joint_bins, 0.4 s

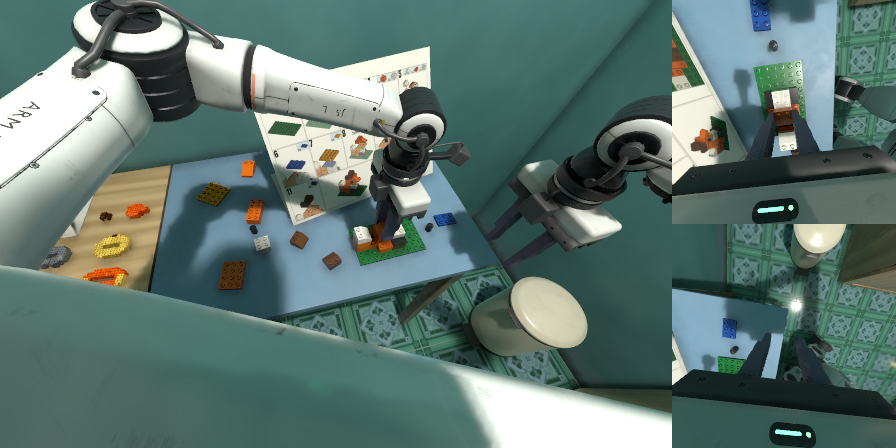R joints 67 55 -68 112 -101 97 -63, 420 -255 89, 0 0 -100, -89 -45 0, 47. L joints 93 6 -105 86 -86 76 16, 436 -28 62, 0 0 -100, -89 -46 0, 30. Torso joints 317. Head 12 57. Camera 137 15 512, 53 11 -84, 21 -98 0

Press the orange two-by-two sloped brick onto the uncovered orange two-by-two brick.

128 128 128 128 128 128 128 94 128 128 128 128 128 129 128 1 128 128 128
